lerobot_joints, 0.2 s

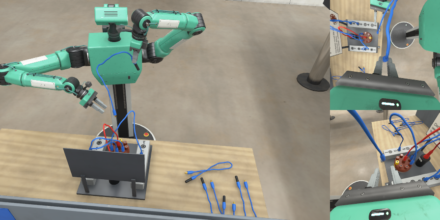R joints 100 62 -97 136 85 -36 5, 468 -94 258, 32 73 -61, 94 -33 10, 34. L joints 143 30 -102 90 144 -98 -47, 463 93 554, -6 -17 -98, -94 34 0, 15. Torso joints 656. Base. Camera 1588 13 1219, -73 16 -66, 18 98 4
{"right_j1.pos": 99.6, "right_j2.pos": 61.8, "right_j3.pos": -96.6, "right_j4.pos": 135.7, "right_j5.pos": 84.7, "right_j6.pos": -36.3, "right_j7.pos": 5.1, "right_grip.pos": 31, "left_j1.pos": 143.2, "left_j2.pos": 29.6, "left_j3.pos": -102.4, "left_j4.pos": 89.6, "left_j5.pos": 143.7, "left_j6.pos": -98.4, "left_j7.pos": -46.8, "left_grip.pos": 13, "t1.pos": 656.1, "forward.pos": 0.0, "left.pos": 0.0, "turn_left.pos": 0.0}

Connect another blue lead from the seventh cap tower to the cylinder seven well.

{"right_j1.pos": 97.4, "right_j2.pos": 59.4, "right_j3.pos": -96.9, "right_j4.pos": 134.7, "right_j5.pos": 83.6, "right_j6.pos": -33.9, "right_j7.pos": 2.6, "right_grip.pos": 31, "left_j1.pos": 143.2, "left_j2.pos": 29.7, "left_j3.pos": -102.3, "left_j4.pos": 89.7, "left_j5.pos": 143.8, "left_j6.pos": -98.3, "left_j7.pos": -46.7, "left_grip.pos": 0, "t1.pos": 656.2, "forward.pos": -0.1, "left.pos": 0.0, "turn_left.pos": 0.0}
